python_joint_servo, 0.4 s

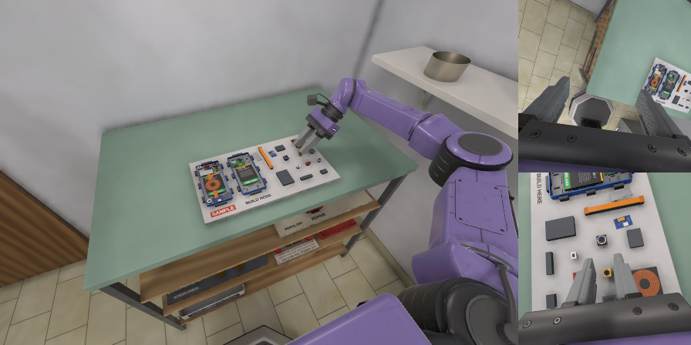R joints 98 60 74 64 107 100 -122, 577 -362 53, 1 63 -77, 100 -1 0, 27. L joints 167 -9 -34 75 66 -108 -162, 506 339 384, 28 -18 -94, 17 -96 23, 94. Torso joints 634. Base. Head -22 48. Camera 123 -30 529, 62 -25 -74, -37 -93 0
right.servo_j([1.717, 1.039, 1.289, 1.109, 1.860, 1.742, -2.132])
right.gripper.move(0.027)
left.servo_j([2.907, -0.150, -0.591, 1.305, 1.156, -1.889, -2.831])
left.gripper.move(0.094)
torso.move(0.634)
base.move(0.000, 0.000, 0.000)
head.move(-0.384, 0.836)

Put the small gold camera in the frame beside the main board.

right.servo_j([1.707, 1.026, 1.285, 1.087, 1.862, 1.754, -2.153])
left.servo_j([2.906, -0.150, -0.591, 1.305, 1.156, -1.889, -2.831])
head.move(-0.383, 0.836)
